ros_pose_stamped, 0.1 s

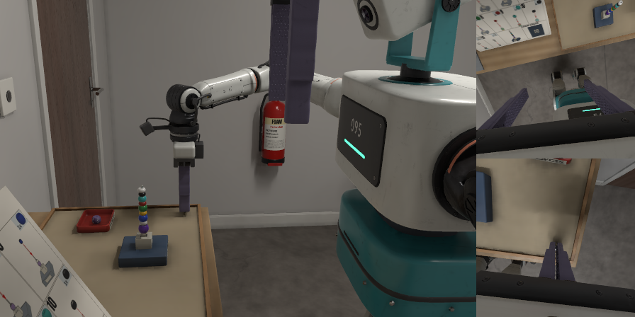R 432 -346 34, 1 0 -100, 7 -100 0, 4. L 278 126 370, 0 0 -100, 0 -100 0, 128. Base. Camera 361 628 453, -5 -95 -29, -100 5 2
right_pose: {position: {x: 0.4322, y: -0.3457, z: 0.0335}, orientation: {x: 0.999, y: 0.035, z: 0.003, w: 0.001}}
right_gripper: {position: 0.0037}
left_pose: {position: {x: 0.2775, y: 0.1263, z: 0.3704}, orientation: {x: 1.000, y: 0.000, z: 0.000, w: 0.001}}
left_gripper: {position: 0.1280}
base: {forward: 0.0000, left: 0.0000, turn_left: 0.000}

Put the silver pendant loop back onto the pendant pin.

right_pose: {position: {x: 0.4322, y: -0.3457, z: 0.0385}, orientation: {x: 0.999, y: 0.035, z: 0.003, w: 0.000}}
right_gripper: {position: 0.0000}
base: {forward: -0.0002, left: 0.0000, turn_left: 0.000}
